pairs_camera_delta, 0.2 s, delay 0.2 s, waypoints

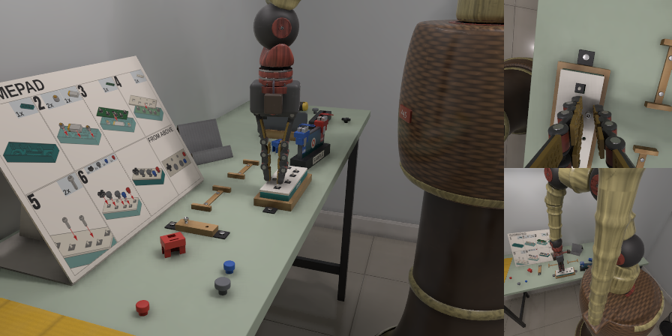R 45 6 921, 0 94 34, -99 -5 14, 14. Base. Camera 382, 0 -94 -35

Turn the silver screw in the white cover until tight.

position x=+1 y=+1 z=+1 rotation rx=+0.1 ry=-22.1 rz=-8.3 | base forward=+0 left=+0 turn_left=+0.0
